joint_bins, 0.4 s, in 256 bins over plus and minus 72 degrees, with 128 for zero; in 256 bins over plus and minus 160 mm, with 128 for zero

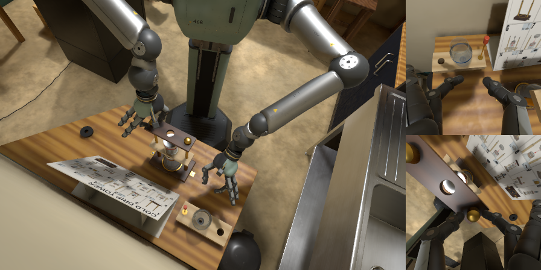R joints 130 27 -127 110 -62 27 -134, 508 -153 331, 0 0 -100, 52 -85 0, 33, tips 0 -26 145, 23 102 129, 0 24 146, -23 102 129. L joints 99 32 -129 101 -22 -22 -149, 655 91 175, 57 -31 -76, -49 -87 -1, 35, tips 0 27 144, 23 -102 129, 0 -26 147, -23 -102 129. Torso joints 793. Base. Camera 900 13 1039, -46 2 -89, -13 99 9

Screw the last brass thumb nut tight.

130 126 124 128 132 130 90 66 128 128 128 128 128 128 128 128 128 128 128 128 128 128 128 128 128 128 128 72 128 128 128 128 128 128 128 128 128 128 128 128 128 128 128 128
